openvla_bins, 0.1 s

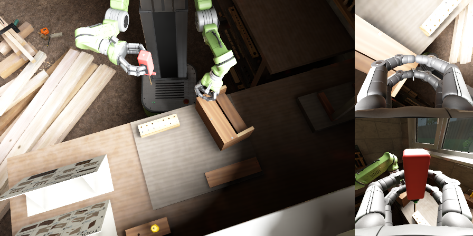R -125 -211 1069, 92 39 -3, -38 85 -36, 35, tips 19 -22 144, 18 28 147, -18 28 147, -18 -22 144. L 127 -107 1327, -26 50 83, -85 -52 4, 0, tips 18 9 130, 18 -5 130, -18 -7 131, -18 7 131. Base. Camera 2208, -2 -38 -92

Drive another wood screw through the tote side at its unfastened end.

128 128 128 128 128 128 40 128 128 128 128 128 128 128 128 128 128 128 128 129 126 129 117 117 141 0 128 128 128 128 128 128 128 128 128 128 128 128 128 128 128
